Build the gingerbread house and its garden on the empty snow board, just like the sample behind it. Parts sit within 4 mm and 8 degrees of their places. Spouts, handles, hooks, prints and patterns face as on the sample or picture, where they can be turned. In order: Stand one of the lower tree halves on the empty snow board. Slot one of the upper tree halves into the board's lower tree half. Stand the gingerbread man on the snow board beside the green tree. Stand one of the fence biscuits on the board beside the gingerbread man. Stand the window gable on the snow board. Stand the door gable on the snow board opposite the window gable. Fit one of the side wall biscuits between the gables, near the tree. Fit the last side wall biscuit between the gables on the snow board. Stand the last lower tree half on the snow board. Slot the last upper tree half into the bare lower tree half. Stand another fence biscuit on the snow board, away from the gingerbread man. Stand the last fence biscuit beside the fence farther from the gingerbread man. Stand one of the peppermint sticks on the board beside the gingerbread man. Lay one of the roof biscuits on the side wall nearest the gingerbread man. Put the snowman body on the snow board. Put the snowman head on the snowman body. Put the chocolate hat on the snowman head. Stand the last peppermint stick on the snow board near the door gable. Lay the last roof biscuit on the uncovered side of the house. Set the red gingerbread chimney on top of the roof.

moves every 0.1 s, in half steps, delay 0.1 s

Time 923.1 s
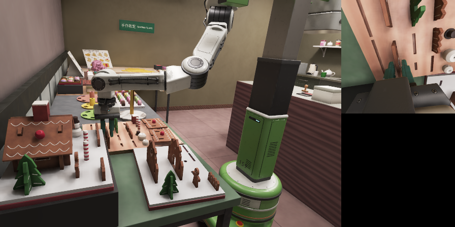C519 R447596446500600500594500535016e528524438

hold
hold
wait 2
R502476500
R503448497500498500500
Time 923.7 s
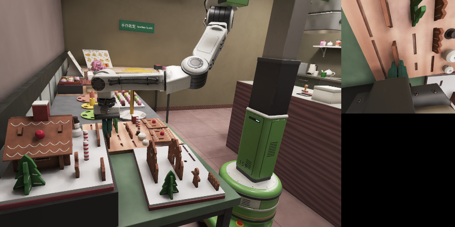C519 R447596446500600500594500535007e528523437

R512420489500492500500
R523410476500482500500e527468465
R540420462500472500500
R553440453500466500500
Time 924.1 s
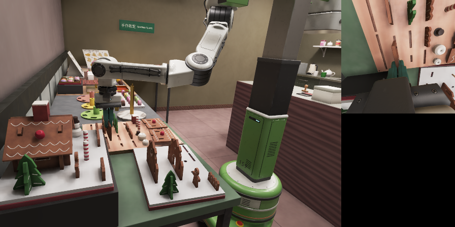C519 R449582444500600500591500541007e531519433

R556460450502462500500
R556472448500462500500
R556478448500462500500
R556478448500462498500
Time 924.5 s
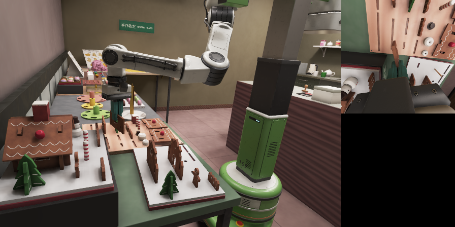C519 R460572433500600500577500563007e543518428

R555478446500460498500
R556478448500462500500e552494492
R556480448500462500500
R556478448500462500500
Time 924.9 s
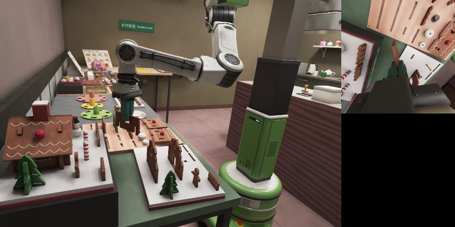C519 R472568422500600500557500582007e554518427

R556478448502462500500
R556478448500462500500e547482489
R556480448500462498500e548470485
R555478446500462498500e545476490
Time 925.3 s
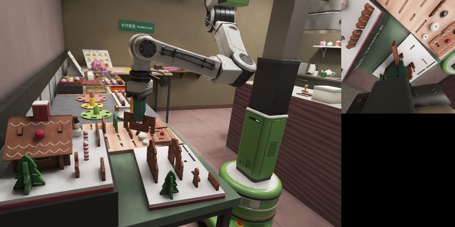C519 R485563410500600500528500596007e567515425

R556476448500462500500e540488497
R558478448500462500500e541488499
R558484448500462500500e542476494
R556494448500462500500e540474495
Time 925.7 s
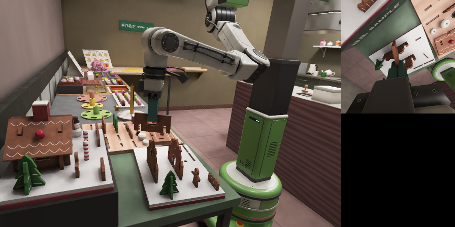C519 R495559400500600500504500600007e573513424

R551512453500464498500
R542530459500470500500
R530548470500478500500
R519558483500486500500
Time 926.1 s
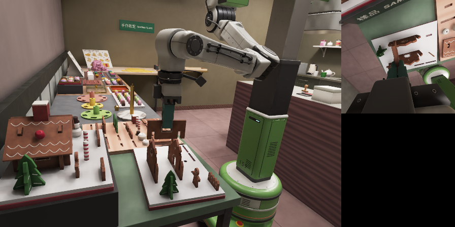C519 R506561390500600500479500598007e580511425

R509560494
R503552497
R502530500
hold
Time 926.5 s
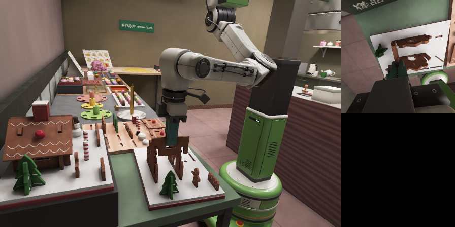C519 R509574388500600501473500596007e580517428

R500500500
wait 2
R500500500
R500506500498498500500
R498510500
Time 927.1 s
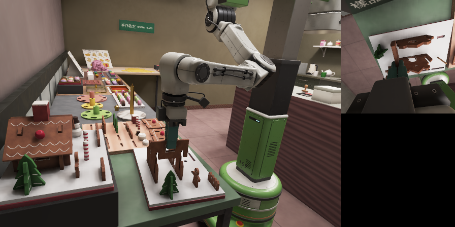C519 R508574388500600500473500596007e580517428

R500510500
R500510500
R500510500
R500510500
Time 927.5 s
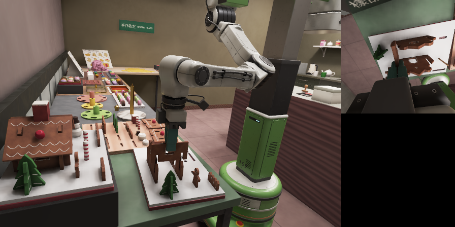C519 R508577388500600500472500596007e580518429

R500510500
R500510502
R500510502e500498498
R500510500
